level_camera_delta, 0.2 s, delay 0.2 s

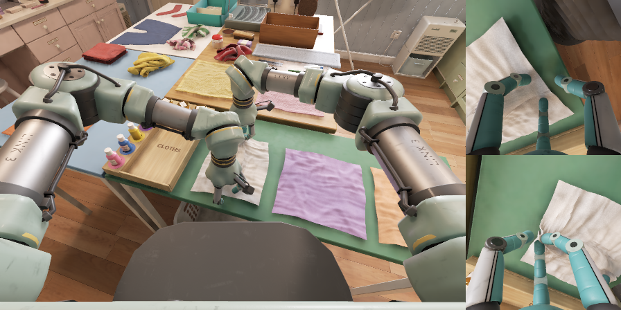R 32 511 488, 2 100 7, -30 7 -95, 13, tips 0 -26 147, 10 0 145, -5 -5 146. L -26 536 283, -2 100 -6, -30 -7 -95, 47, tips 0 30 147, 28 -15 147, -28 -16 147. Base. Head 0 52. Camera 553, 0 79 62, 100 0 0

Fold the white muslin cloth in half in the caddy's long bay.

R500500500500500500503t500500500i485498492m518497490 L501501503499500500485t500491500i493503500m505503500 B500500500
